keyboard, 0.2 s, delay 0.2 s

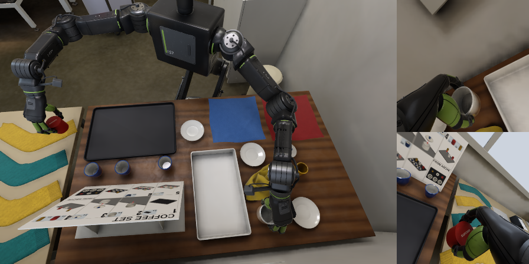R -583 655 360, 0 100 -1, -17 -1 -99, 50, tips 16 12 125, 24 76 126, 6 78 125, -10 43 56, -22 42 51. L 258 713 23, 1 100 1, -27 -1 96, 61, tips 15 -8 125, 24 -83 125, 7 -84 125, -10 -42 56, -22 -41 51. Base. Camera 802, 1 90 44, 100 -1 0

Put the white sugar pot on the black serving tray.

R> x15 L> a13 r15 w15 e2 x15
